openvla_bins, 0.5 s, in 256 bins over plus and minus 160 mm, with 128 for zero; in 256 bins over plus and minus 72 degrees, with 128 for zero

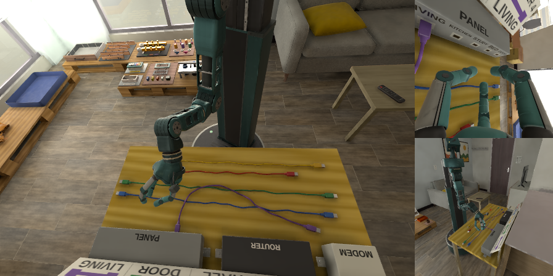R -185 197 617, -54 81 21, -83 -55 -2, 31, tips 0 -24 153, 20 12 152, -21 12 152. Base. Camera 684, -10 -57 -82

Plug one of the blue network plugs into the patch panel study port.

81 120 153 134 161 170 53 128 128 128 128 128 128 128 128 128 128 128 128
